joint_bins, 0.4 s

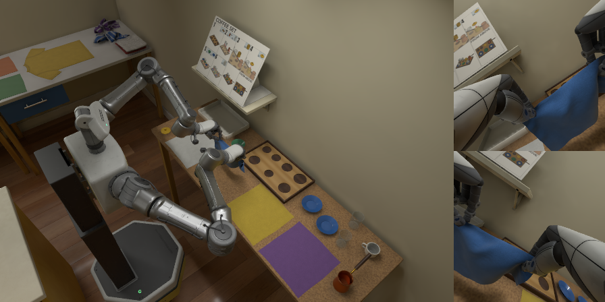R joints 43 77 -44 142 27 -73 81, 590 -265 183, 37 7 -93, 93 0 37, 0, tips 17 42 136, 18 56 136, 7 48 68, -11 47 60. L joints 109 31 -87 108 -132 82 -72, 594 -92 183, 37 -8 -93, -93 4 -37, 0, tips 18 -48 134, 17 -62 135, 7 -49 68, -11 -47 60. Torso joints 654. Base. Camera -70 -1057 1360, 40 54 -74, 79 -61 -1

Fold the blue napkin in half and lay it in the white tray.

140 105 117 124 115 110 128 0 128 128 128 128 128 128 128 128 128 128 128 128 125 142 123 138 120 123 128 0 128 128 128 128 128 128 128 128 128 128 128 128 128 128 128 128
